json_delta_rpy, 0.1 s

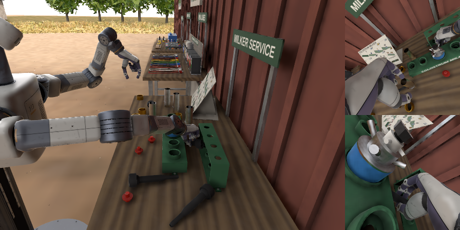R 761 54 50, 34 2 -94, 69 67 26, 11, tips 15 33 123, 26 59 124, 5 60 124, -10 43 56, -22 42 51. L 505 305 337, 0 0 -100, -100 2 0, 24, tips 15 -20 124, 15 -74 126, 6 -43 74, -10 -41 66, -21 -39 60. Base. Camera 433 -816 641, 23 87 -43, 97 -24 1

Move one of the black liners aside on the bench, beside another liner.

{"right": {"position": {"x": 0.8, "y": 1.8, "z": 0.9}, "rotation": {"roll": -0.6, "pitch": -0.1, "yaw": -2.5}, "grip": 0.00, "index": {"index_x": 1.0, "index_y": 3.1, "index_z": 2.3}, "middle": {"middle_x": 0.3, "middle_y": -0.9, "middle_z": 0.0}}}
